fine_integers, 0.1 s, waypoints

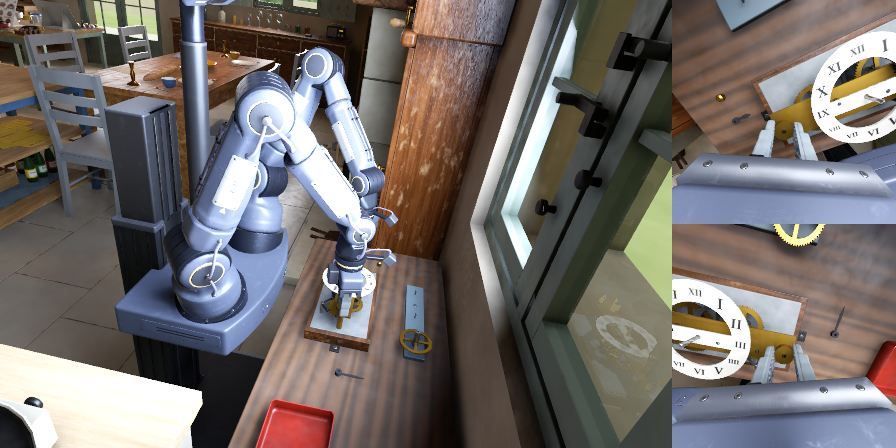R 361 -89 103, 1 0 -100, 30 -95 0, 26. L 360 143 104, 0 0 -100, -48 -88 0, 26. Base. Camera 404 -833 750, -10 86 -50, 98 18 12
36141,-8933,10349,-31043,-4759,-100,2576,35995,14302,10394,-30431,7797,-30,2566,0,0,0

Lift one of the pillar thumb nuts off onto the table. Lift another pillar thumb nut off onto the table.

35944,-8969,10549,-27480,-15305,-32,31,35995,14302,10594,-31233,-3446,-41,0,42,-8,-1
